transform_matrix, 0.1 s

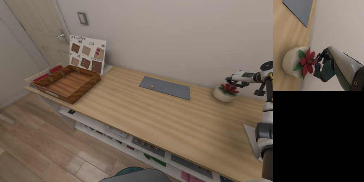R 511 -758 128, 29 -50 -81, 88 48 1, 8, tips 17 30 106, 18 62 108, 7 44 68, -10 41 61, -21 40 55. Base. Camera 160 -22 506, 70 -14 -70, -17 -98 3
matrix: -0.390 0.875 0.286 0.511 0.715 0.484 -0.505 -0.758 -0.580 0.008 -0.814 0.128; gripper: 0.008; thumb: 0.017 0.030 0.106; index: 0.018 0.062 0.108; middle: 0.007 0.044 0.068; ring: -0.010 0.041 0.061; little: -0.021 0.040 0.055
base: 0.000 0.000 0.000

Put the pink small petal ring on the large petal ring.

matrix: -0.390 0.875 0.286 0.511 0.715 0.483 -0.505 -0.756 -0.580 0.008 -0.815 0.127; gripper: 0.005; thumb: 0.017 0.031 0.105; index: 0.019 0.059 0.107; ring: -0.010 0.041 0.060
